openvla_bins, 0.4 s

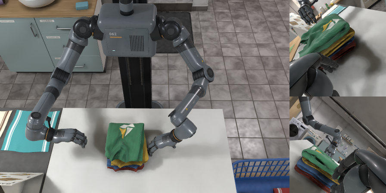R -298 214 1322, 59 53 61, 80 -29 -52, 10, tips 16 33 123, 25 60 125, 6 60 124, -14 61 121. L 87 254 1386, 3 60 80, 100 -8 2, 96, tips 17 13 122, 29 -106 123, 6 -107 125, -18 -107 121. Base. Camera 1284, -3 -60 -80

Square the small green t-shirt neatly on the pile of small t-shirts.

128 128 128 128 128 128 27 128 128 128 128 128 128 128 128 128 128 128 128 121 133 125 129 133 135 255 128 128 128 128 128 128 128 128 128 128 128 128 128 128 128
